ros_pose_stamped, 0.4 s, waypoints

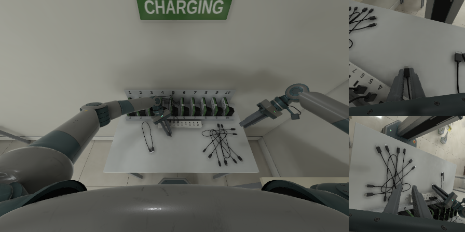R 457 -399 220, -15 55 -82, 0 83 56, 28. L 502 38 18, -50 -36 -79, -58 82 0, 15. Base. Head 0 56. Camera 127 -2 804, 56 0 -83, 0 -100 0
right_pose: {position: {x: 0.4565, y: -0.3993, z: 0.2203}, orientation: {x: 0.021, y: -0.954, z: -0.291, w: 0.071}}
right_gripper: {position: 0.0278}
left_pose: {position: {x: 0.5024, y: 0.0375, z: 0.0185}, orientation: {x: 0.287, y: -0.900, z: 0.100, w: 0.312}}
left_gripper: {position: 0.0155}
base: {forward: 0.0000, left: 0.0000, turn_left: 0.000}
head: {pan: -0.002, tilt: 0.977}

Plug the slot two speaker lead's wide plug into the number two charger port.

right_pose: {position: {x: 0.4566, y: -0.3992, z: 0.2205}, orientation: {x: 0.021, y: -0.954, z: -0.291, w: 0.071}}
left_pose: {position: {x: 0.5015, y: 0.0367, z: 0.0164}, orientation: {x: 0.287, y: -0.900, z: 0.099, w: 0.313}}
left_gripper: {position: 0.0074}
base: {forward: 0.0001, left: 0.0001, turn_left: 0.000}
